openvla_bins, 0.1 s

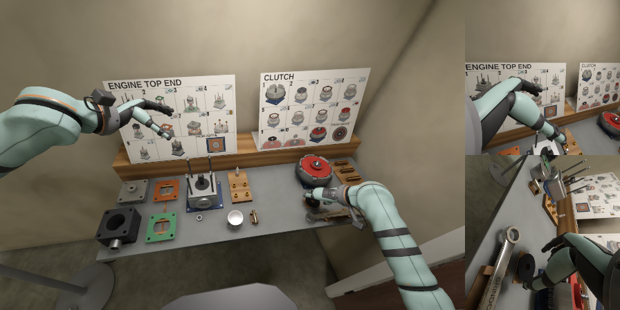R 306 164 658, 12 38 92, -92 -30 25, 41, tips 13 2 105, 13 76 105, 5 36 62. L -155 -78 429, 76 32 57, 18 73 -66, 81, tips 13 10 103, 18 -89 104, 3 -89 105. Base. Camera 1447, 1 -70 -71

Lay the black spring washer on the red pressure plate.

128 128 129 128 128 128 131 128 128 128 128 128 128 128 128 128 128 128 128 128 128 128 255 128 128 128 128 128 128 128 128 128 128 128 128
